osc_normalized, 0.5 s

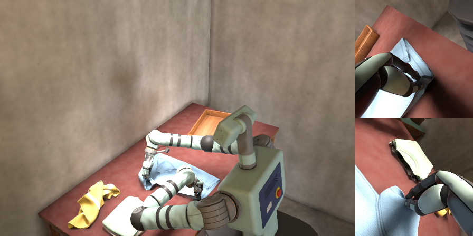R 604 5 62, 1 13 -99, -22 97 12, 0, tips 14 35 103, 18 46 105, 4 45 103. L 331 -48 29, 0 7 -100, 1 100 7, 0, tips 13 -34 104, 18 -45 105, 2 -40 104. Base. Camera -277 968 1151, 50 -71 -50, -82 -57 -2

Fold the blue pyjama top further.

[-0.005, -0.196, 0.179, 0.142, 0.005, -0.141, 1.00, 0.000, 0.000, 0.000, 0.000, 0.000, 0.000, 0.000, 0.000, 0.000, 0.000, -0.076, 0.070, 0.145, -0.004, 0.002, 1.00, 0.000, 0.000, 0.000, 0.000, 0.000, 0.000, 0.000, 0.000, 0.000, 0.000, 0.000, 0.000]
